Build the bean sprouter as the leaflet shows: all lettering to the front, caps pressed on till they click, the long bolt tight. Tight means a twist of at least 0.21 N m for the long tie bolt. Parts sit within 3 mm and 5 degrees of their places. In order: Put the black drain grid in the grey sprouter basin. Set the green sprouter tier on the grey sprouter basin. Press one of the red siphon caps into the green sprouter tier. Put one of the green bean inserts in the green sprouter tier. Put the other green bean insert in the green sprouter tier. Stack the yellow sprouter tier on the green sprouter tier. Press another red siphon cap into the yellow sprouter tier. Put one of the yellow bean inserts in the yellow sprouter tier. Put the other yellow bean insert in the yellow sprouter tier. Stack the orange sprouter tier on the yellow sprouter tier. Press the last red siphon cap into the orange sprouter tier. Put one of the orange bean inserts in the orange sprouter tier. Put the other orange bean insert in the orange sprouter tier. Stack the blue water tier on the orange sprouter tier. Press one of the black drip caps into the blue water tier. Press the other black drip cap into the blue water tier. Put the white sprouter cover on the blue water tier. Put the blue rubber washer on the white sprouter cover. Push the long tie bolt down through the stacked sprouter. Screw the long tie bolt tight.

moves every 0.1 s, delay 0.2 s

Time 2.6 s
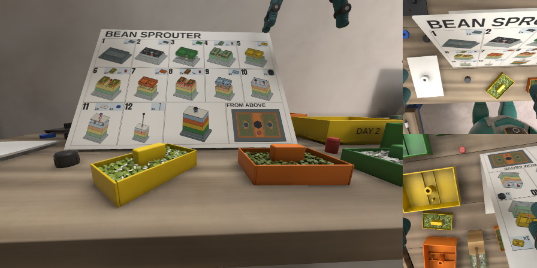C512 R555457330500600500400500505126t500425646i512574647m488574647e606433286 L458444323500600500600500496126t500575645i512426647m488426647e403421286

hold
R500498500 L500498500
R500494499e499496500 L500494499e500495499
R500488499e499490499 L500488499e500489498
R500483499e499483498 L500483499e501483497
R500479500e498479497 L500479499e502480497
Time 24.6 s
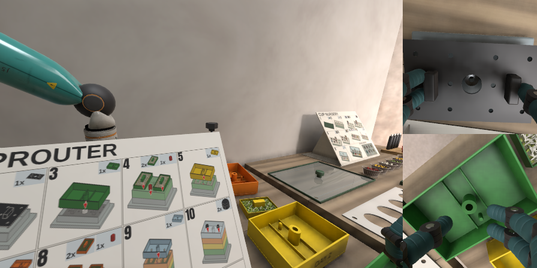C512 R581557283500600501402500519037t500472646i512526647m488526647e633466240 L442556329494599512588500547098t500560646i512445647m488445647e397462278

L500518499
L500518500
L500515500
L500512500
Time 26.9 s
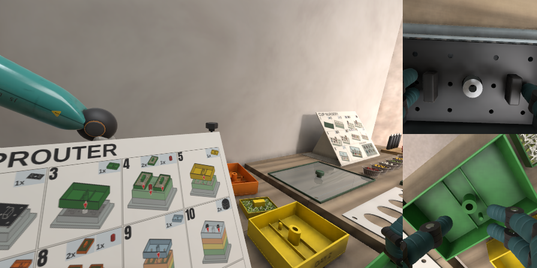C512 R581557283500600501402500519037t500472646i512526647m488526647e633466240 L443568328494599513589499546113t500566646i512436647m488436647e399469280

R501514499 L496472499499500499500
R500514500t500505500i500495500m500495500 L491470498497500499500
R499516499 L480470494495500498500
R500516500t500505500i500495500m500495500 L469471491494500498500e479483480
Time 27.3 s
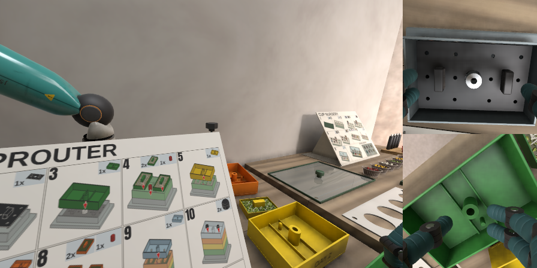C512 R582562283500600500402500519036t500473646i512526647m488526647e633467241 L442560328495599512589499546113t500566646i512436647m488436647e396465278

R500514500t500505500i500495500m500495500 L464476490494500498500e478485478
R500511500t500505500i500495500m500495500 L466482490495500498500
R500507499t500505500i500495500m500495500 L472490492496500498500
R500502500t500505500i500495500m500495500 L480494495497500499500
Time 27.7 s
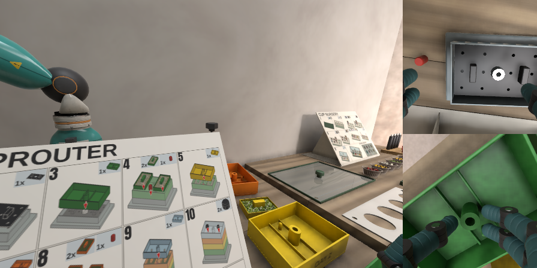C512 R582568283500600500402500519023t500479646i512520647m488520647e632470243 L429548324498600504589500546113t500566646i512436647m488436647e388458270

Rt500503500i500495500m500495500 L489499497
Rt500499500i500494500m500494500
Ri500494500m500499500
Rt500511496i500494497m500493497
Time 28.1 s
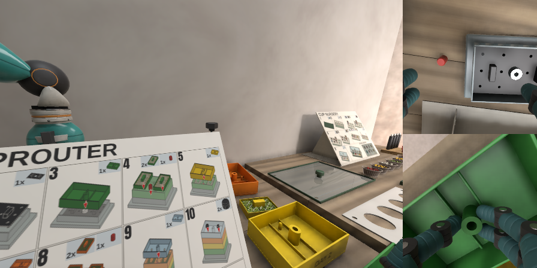C512 R582569283500600500402500519014t500483646i512515647m488515647e632471244 L422546322500600501589500546113t500566646i512436647m488436647e383457265

Rt500522491i500489494m500487494
Rt500522490i500488494m500487494
Rt500518492i500488495
Rt500518492i500487495m500485494
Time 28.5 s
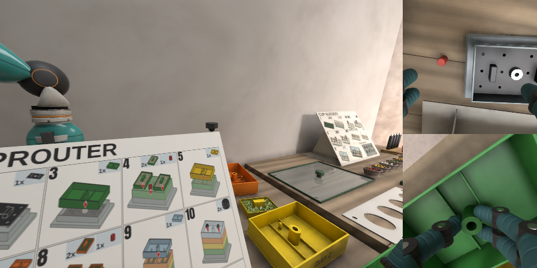C512 R582569283500600500402500519010t500486645i512512646m488513647e632471244 L422546322500600501589500546113t500566646i512436647m488436647e383457265

hold
Rt500519491i500486494
R500499500500499500500m500484493
R499492501500497500500
R498484501500493500500t500520490i500485493m500483493
R497479503500488500500
R495476504500484500500t500521490i500484493
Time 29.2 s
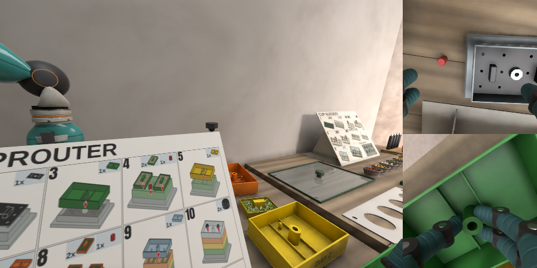C512 R581568283500600500401500517010t500486645i512512646m488513646e632470243 L422546322500600501589500546113t500566646i512436647m488436647e383457265

R493474507500482500500t500523488i500482492m500481491 L500500500
R492475507500481500500t500524488m500480491
R491475508500481500500
R490476509500481500500
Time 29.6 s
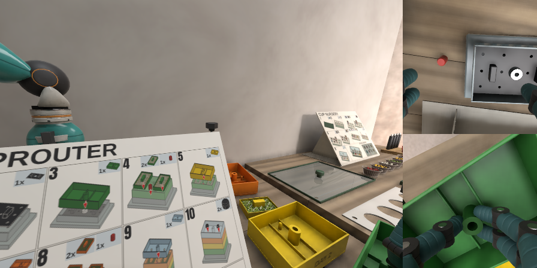C512 R579558285500600500400500495009t500486645i512512646m488513646e632466243 L422546322500600501589500546113t500566646i512436647m488436647e383457265

R490476509499481500500e494489508
R490477509499481500500
R489477510500481500500
R488477511500481500500
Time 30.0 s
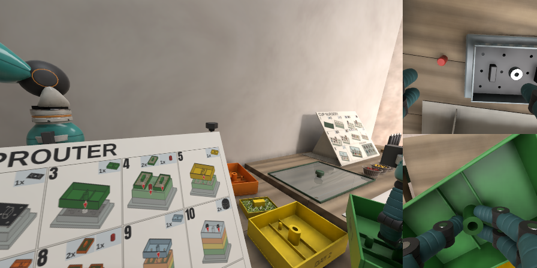C512 R575548288500600500406500467009t500487645i512512646m488513646e630462245 L422546322500600501589500546113t500566646i512436647m488436647e383457265

R488478511500481500500
R488478511500481500500
R488478511500481500500
R488478511500481500500
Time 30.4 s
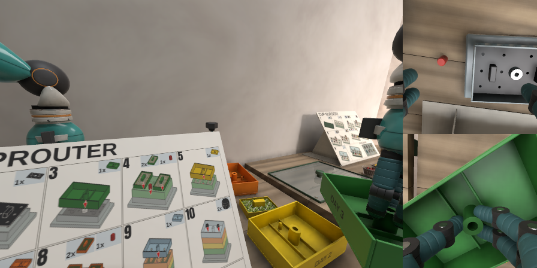C512 R570538293500600500419499442009t500487645i512512646m488513646e628459248 L422546322500600501589500546113t500566646i512436647m488436647e383457265

R487479512500481500500
R487479512499481500500
R487479512499481500500
R487479512500481500500e488490511
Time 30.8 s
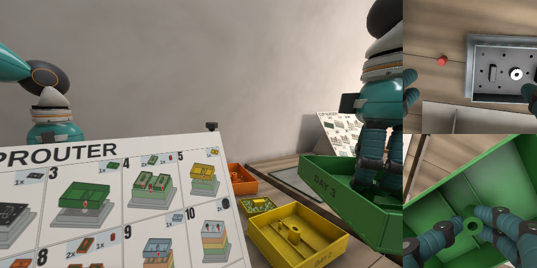C512 R565528298500600500439499421009t500487645i512512646m488513646e624457253 L422546322500600501589500546113t500566646i512436647m488436647e383457265

R486479512500481500500e487491512
R486479512500481500500 L500500500500500499500
R486481513500482500500
R486480514500482500500
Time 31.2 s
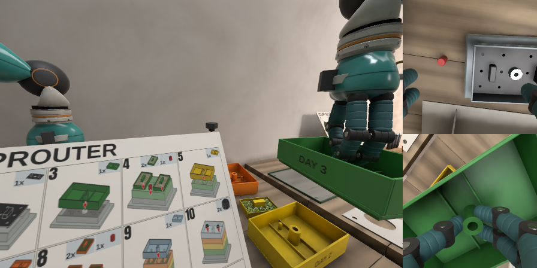C512 R559519303500600499464499407009t500487645i512512646m488513646e619454258 L422546322500600501589500546113t500566646i512436647m488436647e383457265

R485481513500481500500
R485481513500481500500
R485481514500481500500
R485482514500481500500
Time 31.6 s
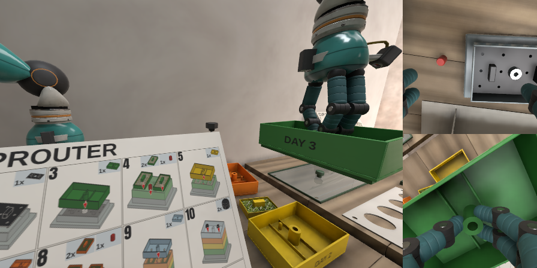C512 R553511309500600498491498400009t500487645i512512646m488513646e613452264 L422546322500600501589499546113t500566646i512436647m488436647e383457264

R484484514500481499500
R483484515500481499500
R483485515500481500500
R483486515500481500500
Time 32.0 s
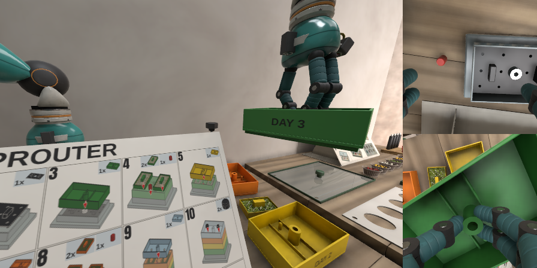C512 R546504315501600498519498402009t500487645i512512646m488513646e605450270 L422546322500600501589499546113t500566646i512436647m488436647e383457264

R482488516500482500500
R483490516500483500500
R485494514500485500500
R489497510500489500500
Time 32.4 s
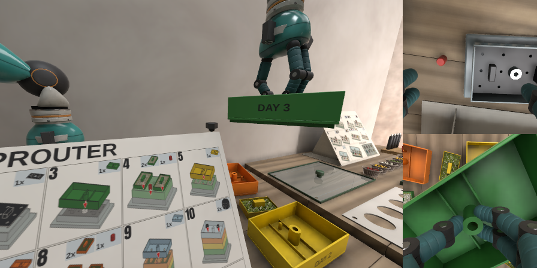C512 R539498321502600498546497411009t500487645i512512646m488513646e595449275 L422546322500600501589499546113t500566646i512436647m488436647e383457264

R494499505501494500500
hold
hold
hold
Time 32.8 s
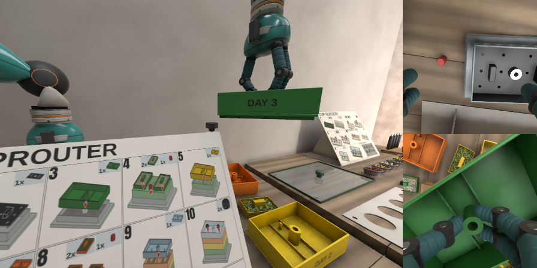C512 R534496326502600498560497420009t500487645i512512646m488513646e589449278 L422546322500600501589499546113t500566646i512436647m488436647e383457264

B500499503
B500498510
B500495520
B500492532
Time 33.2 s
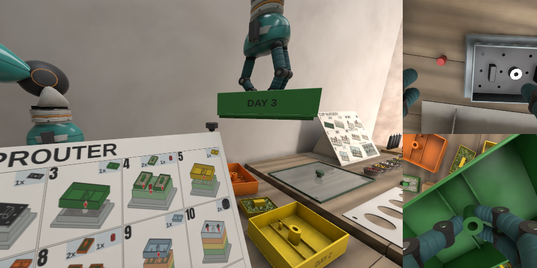C512 R534496326502600499560498420009t500487645i512512646m488513646e589449278 L422546322500600501589499546113t500566646i512436647m488436647e383457264

B500489542
B500487551
B500485559
B501483567
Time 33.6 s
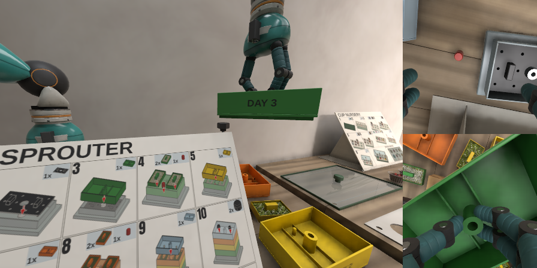C512 R534496326502600499560498420009t500487645i512512646m488513646e588449280 L422546322500600501589499546113t500566646i512436647m488436647e383457262

B501482572
B501481576
B501481579
B501480580
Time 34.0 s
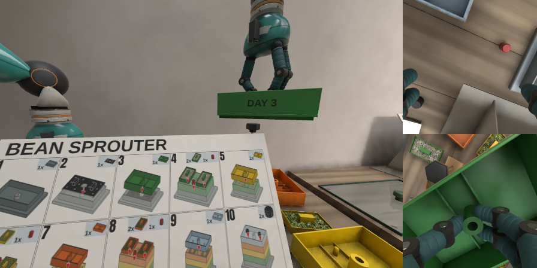C512 R534496326502600499560498420009t500487645i512512646m488513646e588449281 L422546322500600501589499546113t500566646i512436647m488436647e382457261

B501480579
B501481577
B501482573
B501483567
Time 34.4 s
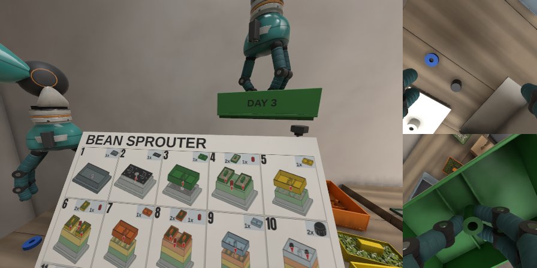C512 R534496326502600499560498420009t500487645i512512646m488513646e589449278 L422546322501600501589499546113t500566646i512436647m488436647e383457264

B501485561
B500487553
B500489544
Rt500523488m500479490 B500491534
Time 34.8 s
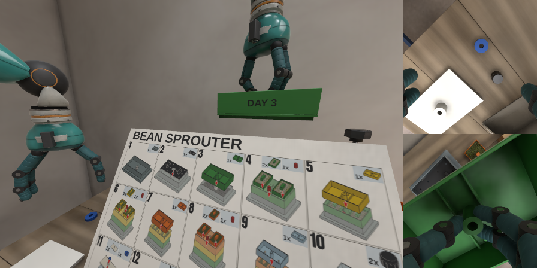C512 R534496326502600499560498420009t500487645i512512646m488513646e589449278 L422546322500600501589499546113t500566646i512436647m488436647e383457264

B500494524
B500497513
hold
hold
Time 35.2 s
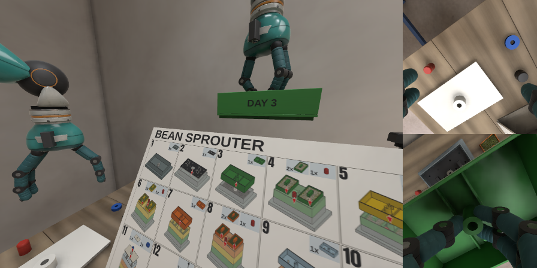C512 R534496326502600499560498420009t500487645i512512646m488513646e589449279 L422546322501600501589499546113t500566646i512436647m488436647e383457264

hold
hold
R500507506
R499516512
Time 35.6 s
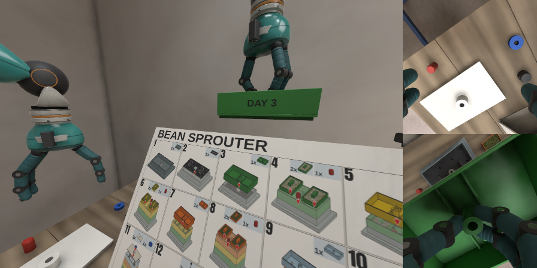C512 R534496326502600499560498420009t500487645i512512646m488513646e589449278 L422546322500600501589499546113t500566646i512436647m488436647e383457264

R498529515
R498537516
R499544515
R498546513
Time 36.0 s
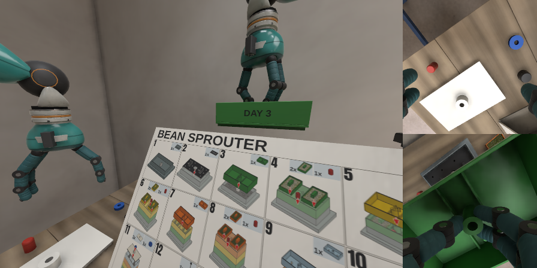C512 R533503330502600499560498420009t500487645i512512646m488513646e587453280 L422546322500600501589499546113t500566646i512436647m488436647e383457264

R498547512
R499547513
R499547512
R499547511
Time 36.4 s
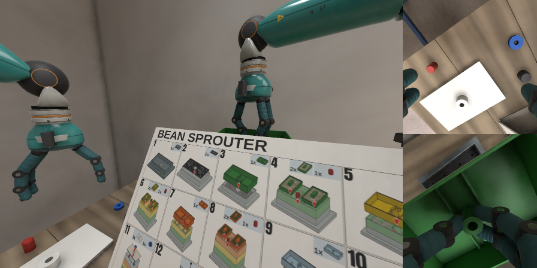C512 R533523336502600499560498420009t500487645i512512646m488513646e584463283 L422546322500600501589499546113t500566646i512436647m488436647e383457264

R499545510
R499541508
R499531506500500500500
R500522504
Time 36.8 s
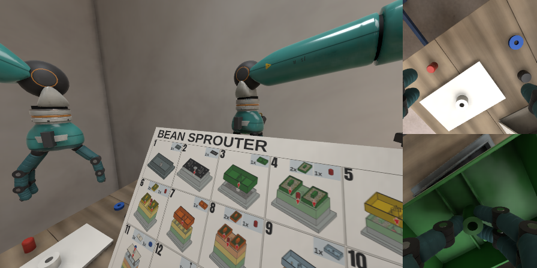C512 R533543341503600499560498420009t500487645i512512646m488513646e580475285 L422546322500600501589499546113t500566646i512436647m488436647e383457264

R500510502
hold
hold
R500500500
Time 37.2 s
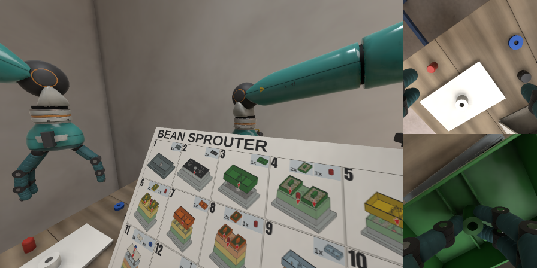C512 R532553343503600499560497420009t500487645i512512646m488513646e577481285 L422546322500600501589499546113t500566646i512436647m488436647e383457264

hold
R500501500499498500500
R500501500499497501500
R500503500499497501500
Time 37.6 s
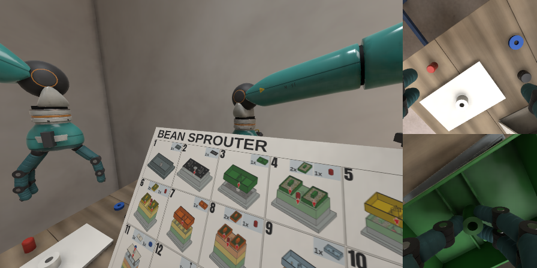C512 R532554343503600499561497420009t500487645i512512646m488513646e577481285 L422546322500600501589499546113t500566646i512436647m488436647e383457264

R501504501499497501500
R500506501
R500506500500499500500
R500507500
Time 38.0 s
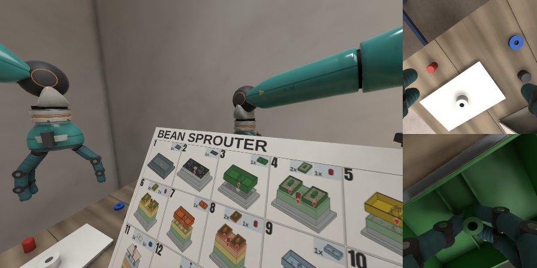C512 R533555343501600497564497423009t500487645i512512646m488513646e576482285 L422546322500600501589499546113t500566646i512436647m488436647e383457264

R500506500
R499504500
Rt500522489
hold
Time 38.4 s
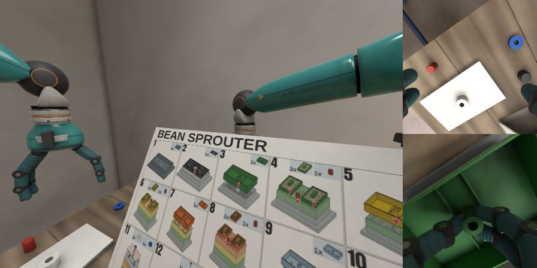C512 R533558343502600497565497424009t500487645i512512646m488513646e575483286 L422546322500600501589499546113t500566646i512436647m488436647e383457265

hold
R500500500
hold
hold
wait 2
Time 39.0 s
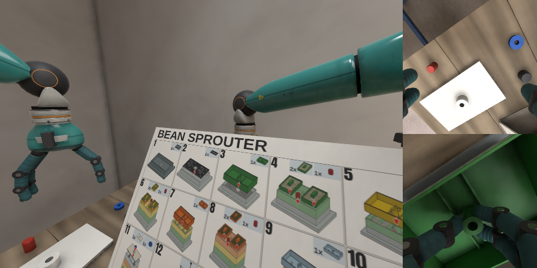C512 R533558343502600497565497424009t500487645i512512646m488513646e576483285 L422546322500600500589499546113t500566646i512436647m488436647e383457265

Rt500515494i500488495m500486494
R499501500t500504499i500497499m500496499
Rt500499500i500501500m500501500
R499501500t500498500i500502500m500502500
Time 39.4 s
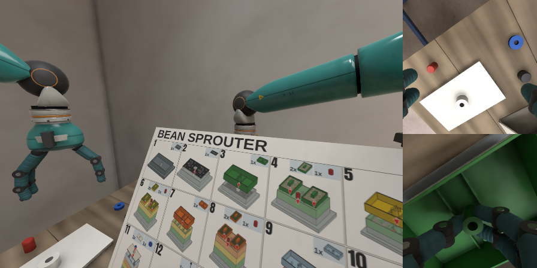C512 R533558343502600497565497424009t500486645i512512646m488513646e576483285 L422546322500600501589499546113t500566646i512436647m488436647e383457264

Rt500497500i500503500m500503500
Rt500495500i500505500m500505500
Rt500495500i500507500m500506500
Rt500496500i500506500m500504500
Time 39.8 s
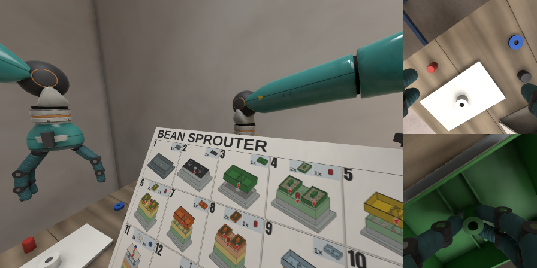C512 R533558343502600497565497424014t500484645i512515647m488516647e575484285 L422546322500600501589499546113t500566646i512436647m488436647e383457265

Ri500503500
R500500500
Rt500499500i500499500
hold
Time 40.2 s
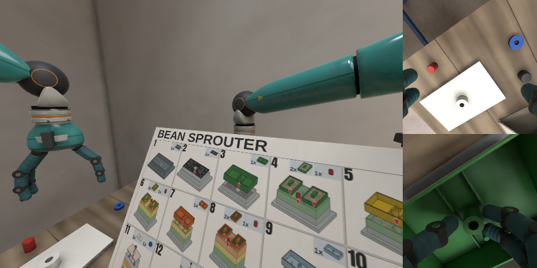C512 R532558343502600497565497424025t500479645i512521647m488521647e575484285 L422546322500600501589499546113t500566646i512436647m488436647e383457264

hold
R500489500 L497500497500502500500t500493500i500506500m500506500
R502479499 L493501495500505500500t500487500i500512500m500512500
R511474497 L490503492500508500500t500488500i500512500m500512500
R523477494 L488505490500510500500i500512500m500512500
R536483492 L487507488500511500500t500496500i500512500m500512500
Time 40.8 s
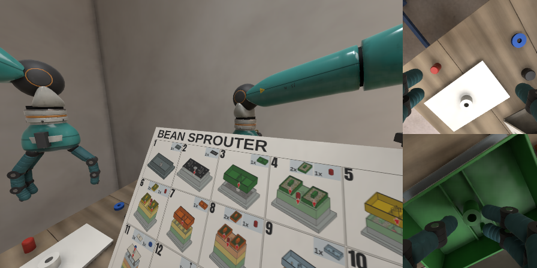C512 R533553342501600497565497424026t500478645i512521647m488521647e577481285 L420546321500600501591499542096t500557646i512444647m488444647e382457263

R546491489501500501500 L486508488500512500500t500496500i500512500m500512500
R550498487 L485510487500513500500t500494500i500512500m500512500
R550500487501500500500 L485511488500513500500t500492500i500512500m500512500
R547500488 L487512489500513500500t500491500i500512500m500512500
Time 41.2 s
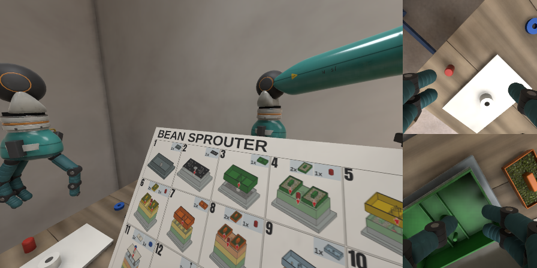C512 R550547338501600499565498424026t500478645i512521647m488521647e591476281 L414550316501600501597499526076t500550646i512458647m488458647e378458259

R544501490500500500500 L488513490499512500500t500491500i500512500m500512500
R535501492 L490513492500511500500t500490500i500506500m500505500
R525501494500500500500 L492512494500510500500t500488500i500505500m500505500
R512500497 L495510496500507500500t500488500i500504500m500504500
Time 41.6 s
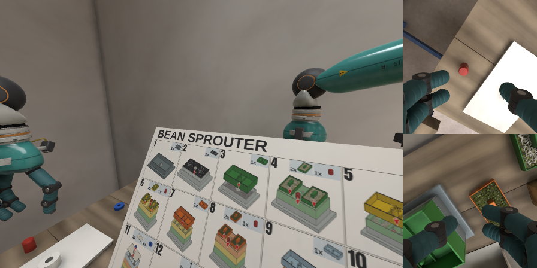C512 R569547334501600499565499424026t500478645i512521647m488521647e607475273 L409555311501600500600499507051t500540646i512472647m488472647e375459255

L497508498500505500500t500498499
R500500500500500500500 L499505499t500490497i500510498m500510498
Lt500497500i500501500m500501500
Lt500490498i500506498m500506498
